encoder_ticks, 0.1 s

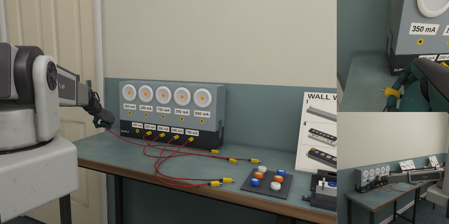R joints -38 79 173 -31 -41 89, 701 454 879, 20 46 -87, 91 -41 -1, 0, tips 18 36 104, 19 58 104, 7 33 70, -8 28 64, -17 31 56. Torso joints 672. Base. Camera -220 -567 1205, 81 56 -18, 57 -82 1
1616,2947,173,1695,1577,3064,0,18,36,104,19,58,104,7,33,70,-8,28,64,-17,31,56,672,0,0,2048

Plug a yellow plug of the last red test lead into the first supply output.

1605,2947,173,1579,1459,3283,0,19,47,98,21,46,97,7,32,71,-8,28,63,-16,31,57,672,0,0,2048
